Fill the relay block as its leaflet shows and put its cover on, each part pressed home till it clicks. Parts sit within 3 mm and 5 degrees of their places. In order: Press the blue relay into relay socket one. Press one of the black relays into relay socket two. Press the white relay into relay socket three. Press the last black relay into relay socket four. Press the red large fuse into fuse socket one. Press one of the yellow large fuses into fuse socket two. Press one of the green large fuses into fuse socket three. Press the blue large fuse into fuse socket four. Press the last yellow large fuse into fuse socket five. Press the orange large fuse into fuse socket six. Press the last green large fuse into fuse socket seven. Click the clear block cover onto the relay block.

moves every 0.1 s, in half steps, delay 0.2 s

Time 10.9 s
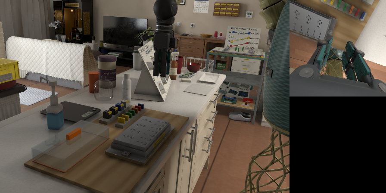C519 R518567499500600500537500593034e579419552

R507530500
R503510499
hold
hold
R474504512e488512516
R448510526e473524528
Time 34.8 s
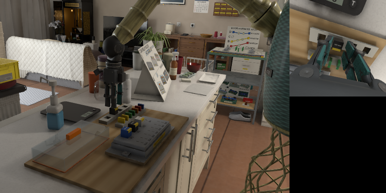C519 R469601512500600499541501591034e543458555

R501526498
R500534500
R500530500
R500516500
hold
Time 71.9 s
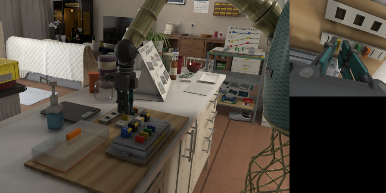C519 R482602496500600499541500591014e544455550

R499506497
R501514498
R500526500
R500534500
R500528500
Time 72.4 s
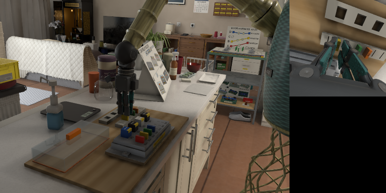C519 R482605496500600499541500591014e542456549

R500512500
hold
hold
hold
R500502500500500500486
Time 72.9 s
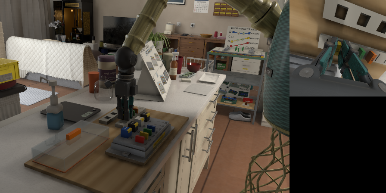C519 R482608496500600499542501591014e541458548

hold
hold
R501498498
hold
hold
hold
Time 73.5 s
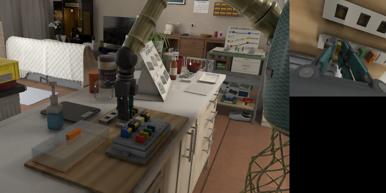C519 R482608496500600499542501591013e541458548

hold
R500494500
R500470500e511484512
R503438499e523468519
R511414490e537450516
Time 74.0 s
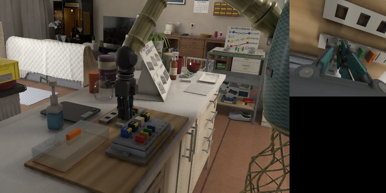C519 R482606496500600499542501591008e542457548

R523408474e542444505
R542430448e536448480
R562464428e527460458
R571488417e521468440
R573496414e517474435
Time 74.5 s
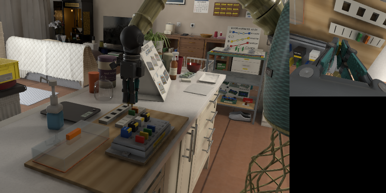C519 R491587486500600499541501591008e552443546

R574504417
R572512420
R552532440
R530544464
R511532486
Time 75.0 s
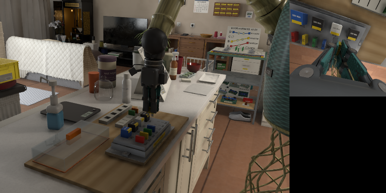C519 R510590465500600500542500591008e555439526

R504512498498500499500
hold
hold
R500510500
R500520500
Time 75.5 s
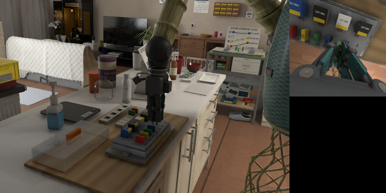C519 R511594463501600499542501591008e554441524

R500520500e490514496
R500514500
R500516500
R501522498
R501526498
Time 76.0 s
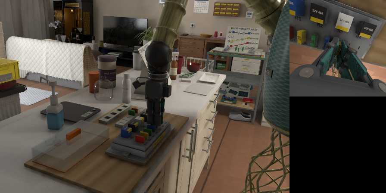C519 R511599463501600499542501591008e552443522

R501524498
R501512498
R501500498
hold
hold
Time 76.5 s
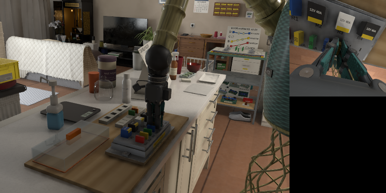C519 R511601463501600499542500591008e552444521

R501498498500500500510
R501498498500500500506
hold
hold
R500496500
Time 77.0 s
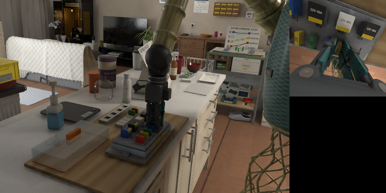C519 R511600463501600499541500591014e552444520

R499474502
R497452508e516474534
R487452539
R474466576
R466486592
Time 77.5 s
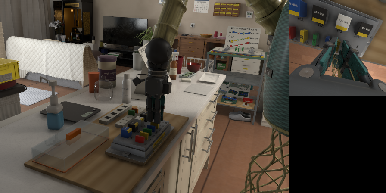C519 R510593466500600499541500591014e554440527

R464498598e495504582
R464502598e495510582
R465500596e499510577
R464502598e501510574
R466506595e501512569
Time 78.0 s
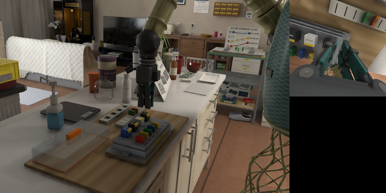C519 R500591492501600499541501591014e554441549

R467520590e495520561
R468534584e488528549
R479546555e481530526
R489548529e479528503
R497532508e485518493
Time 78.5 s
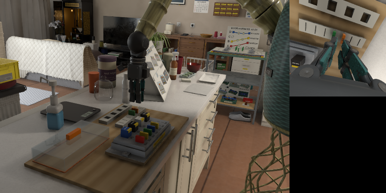C519 R492598515501600499541501591014e552447564

R500510500
hold
hold
R500510500
R500520500
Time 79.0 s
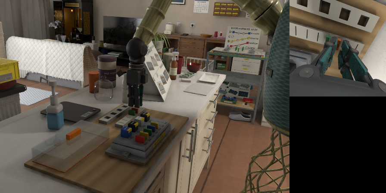C519 R492602516500600499542501591014e550450564

R500528500
R498528499
R498518499
hold
hold
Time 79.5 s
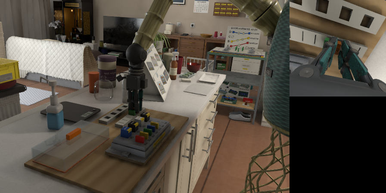C519 R491608516500600499542500591014e547453562

hold
hold
R501500498500500500486
hold
hold
R500500500
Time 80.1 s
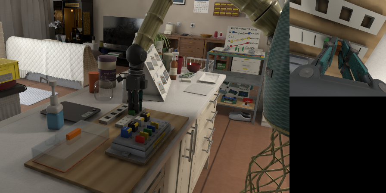C519 R492608516500600499542500591009e547453561

R500484500
R500458500
R503430495e535460520
R508410484e542452519
R519418462e539452498
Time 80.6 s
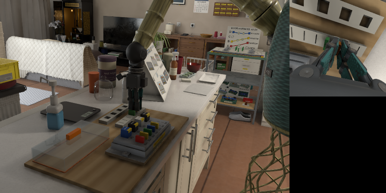C519 R492602516500600499542501591008e551448564

R533446433e526460467
R542474411e511470441
R545490403e503478431
R546496404e503484428
R546498404e504488429
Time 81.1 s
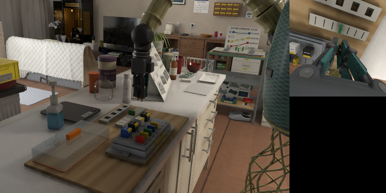C519 R499587500500600500541500591008e557438553

R547502407e503490428
R545510406e500496425
R539522420e493506432
R525540449
R510538476
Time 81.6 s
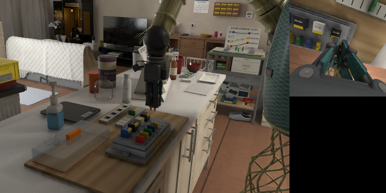C519 R512588475500600500542500591008e558436532

R504520493
hold
R502498501
hold
R498506499
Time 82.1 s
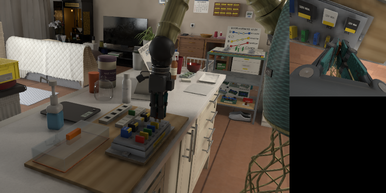C519 R514594470501600499542500591008e556438528

R500514500
R503518499
R501518498
R500518500
R500520500
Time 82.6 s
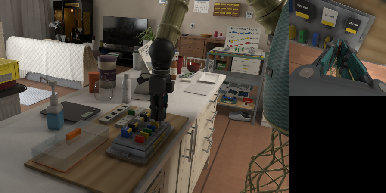C519 R514597470501600499541500591008e554440526

R501524498
R501526498
hold
R501504498
R501498498
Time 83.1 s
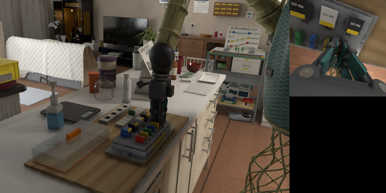C519 R514601470501600499542500591008e553442524

hold
hold
R501498498500500500510
R501498498500500500506
hold
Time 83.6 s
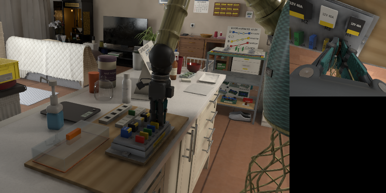C519 R514601470501600499542500591013e553442524

hold
R500496500
R499472502e508488524
R495448508e518476542
R478452538e515480559
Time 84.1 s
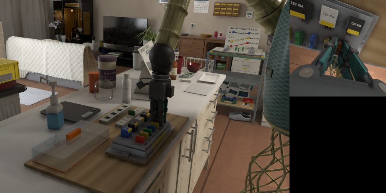C519 R514598470501600499542500591014e554440526

R459470569
R444488585
R439498589
R442502589500500500500e487520577
R444506588e486524574
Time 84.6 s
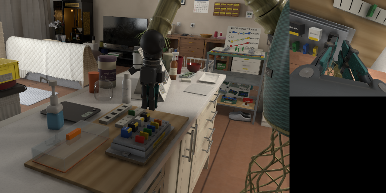C519 R503591487501600499542501591014e555439544

R446520586e485530561
R449534577e480536547
R465546551e476536523
R481550526e476532504
R495532508
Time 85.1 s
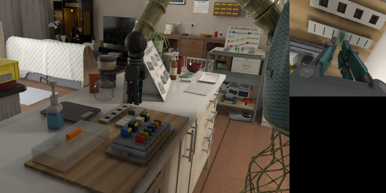C519 R489598508501600499542501591014e550448560

hold
R501498498
R501500498
hold
hold
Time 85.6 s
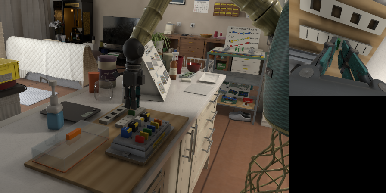C519 R489602509500600499542501591014e548451559

R501508498
R501520498
R498530499
R498532499
R502520501
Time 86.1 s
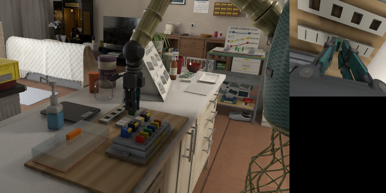C519 R488606509500600499541501591014e546453558

hold
hold
hold
R498500499500500500486
hold
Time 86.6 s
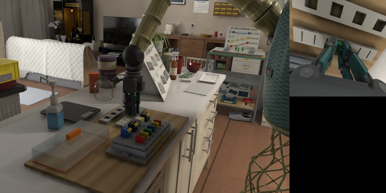C519 R489608509500600499541501591014e545454557

hold
hold
R502496501
R500476500
R501450498e523472517
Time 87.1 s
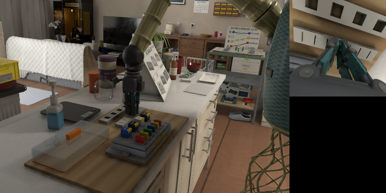C519 R488608509500600499541501591008e545454557

R506426494e534458521
R512416489e540452516
R527426468e538452496
R546448446e532456475
R557472432e522464457
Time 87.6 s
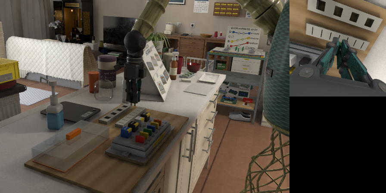C519 R491590506500600499542501591008e554443559

R562490428
R565498427
R564500429
R563508431e509486442
R559518433e501496442
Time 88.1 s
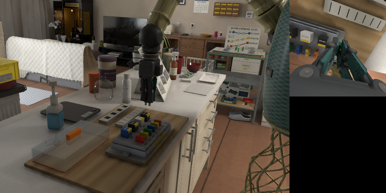C519 R508587488500600500541500591008e559435544

R540532452
R520540475
R508528491
R503510499
hold
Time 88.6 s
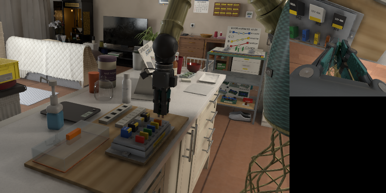C519 R517594477501600499541500591008e558436531

hold
R498510499
R498520499
R500520500
R500516500
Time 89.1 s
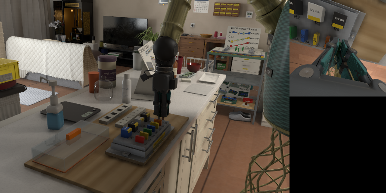C519 R517596477501600499541501591008e556437530

R500518500
R500522500
R500526500
R501524498
R501512498
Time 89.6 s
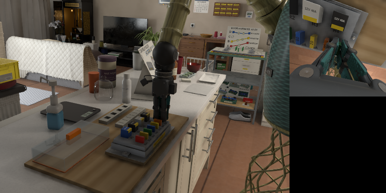C519 R517600477500600499542501591008e555439528

R501502498
R500500500
hold
hold
R501500498500500500510
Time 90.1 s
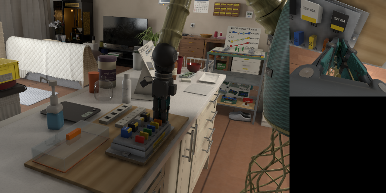C519 R517601477500600499541501591008e555440527

R501500498500500500506
hold
hold
R500492500
R500480500e507492519
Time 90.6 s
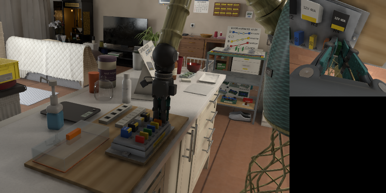C519 R517601477500600499541501591014e555439527

R500470500
R499466502
R500474500
R501488498
hold
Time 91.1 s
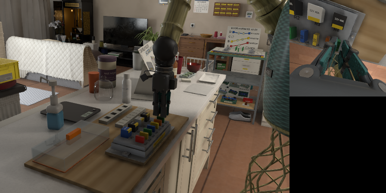C519 R517594477500600499541501591014e558436532

hold
hold
R484488492500510500518
R466480483500522500500
R452484475500530500500
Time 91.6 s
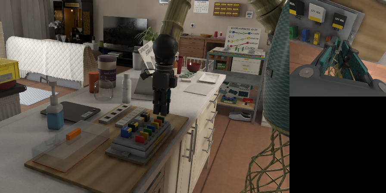C519 R516593476500600499544501590019e558436531

R445494470500534500500
R441500470500538500500e483520470
R441500470500538500500e481522469
R441500470500538500500e485522464
R444500469499538502500e487522461
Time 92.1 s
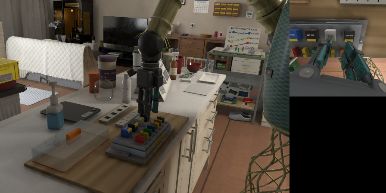C519 R501591469501600499570500571032e555440525

R444500469499538502500e489522462
R443498471502538501500e488524459
R443500471502538501500
R444500469499536502500
R441500470499536502500
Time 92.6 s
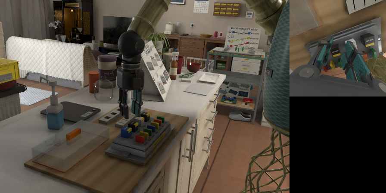C519 R486591461501600499591499542032e551446514

R441500470500538500500e481534474
R443500471500538500500e475540487
R443500471501538503500e473542495
R441500470501538503500e469548500
R441500470499538502500e467550503
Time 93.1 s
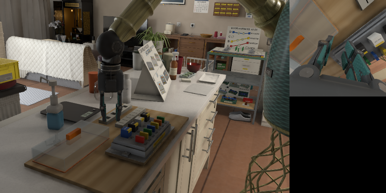C519 R470591453501600499600499508032e545457508

R443500471499536502500e474548488
R443500471500538500500e483546470
R444502469502538501500e487548461
R442504468501536503500
R449512472499526502500
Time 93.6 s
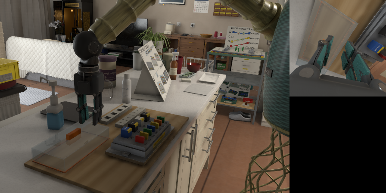C519 R454591444501600499596499472032e539470503

R457516478499516502500e481556481
R475512487499508502500e484538495
R492504495
hold
hold
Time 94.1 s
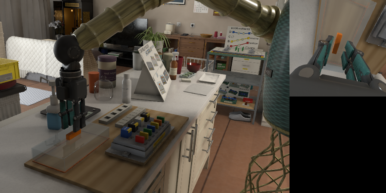C519 R445594440501600499591499458032e535481499

R499512502
R498522503
R499530502
R500530500
R500522500
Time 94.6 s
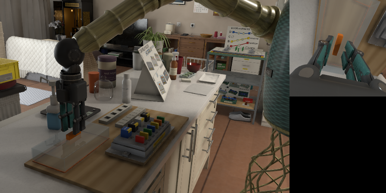C519 R445597440500600499591499459032e534484499

hold
hold
hold
hold
R500500500500502500468
hold
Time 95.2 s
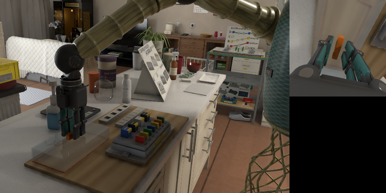C519 R445600440500600499591499459032e534485498

hold
hold
R500494500
R500470500
R502442501
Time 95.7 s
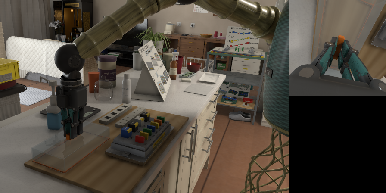C519 R445600440500600499591499458013e534485498

R511416505e518444513
R525406509e523428519
R551424516e534412524
R578450526501498498500e541404528
R596476532e543410529
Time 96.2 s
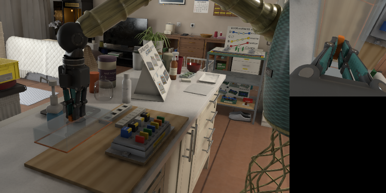C519 R450581442500600499591500458013e540468502

R599490534e545418526
R602498534e543428525
R602500534e544432523
R602498534e545436522
R604500535e548442518
